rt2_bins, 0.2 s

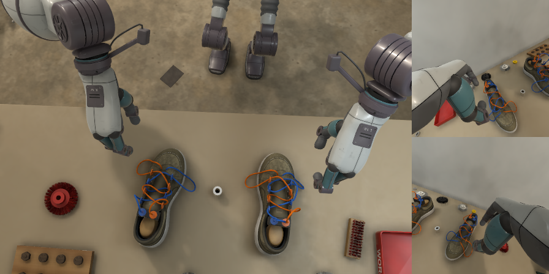R 789 -200 266, 8 21 -97, 100 1 9, 30, tips 21 23 153, 22 93 155, 9 54 93. L 790 201 265, 8 -21 -97, -100 0 -8, 30, tips 24 -23 135, 24 -93 136, 9 -54 93. Base. Camera 980 5 1023, -27 -6 -96, -16 99 -1

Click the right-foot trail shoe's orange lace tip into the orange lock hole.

1 128 128 128 128 128 128 191 128 128 128 128 128 128 128 128 128 128 128 128 128 128 128 190 128 128 128 128 128 128 128 128 128 128 128 128
